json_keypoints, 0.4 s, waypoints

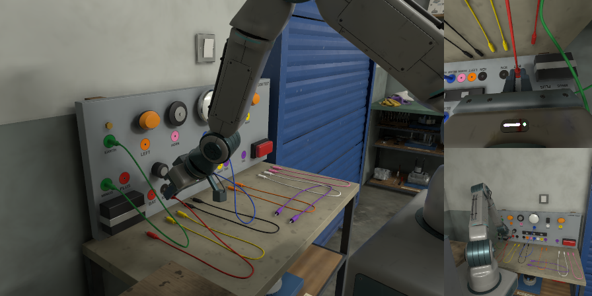R 634 194 112, 70 10 -71, -14 99 0, 10. Base. Camera 8 620 453, 69 -67 -29, -69 -72 0
{"arm": {"points": [550.1, 182.2, 197.3, 636.1, 179.2, 112.3, 631.8, 209.4, 112.4]}, "base": [0.0, 0.0, 0.000]}

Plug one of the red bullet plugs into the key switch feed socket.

{"arm": {"points": [563.7, 180.3, 224.6, 648.9, 182.4, 139.5, 646.1, 202.2, 139.5]}, "base": [-0.1, 0.0, 0.000]}
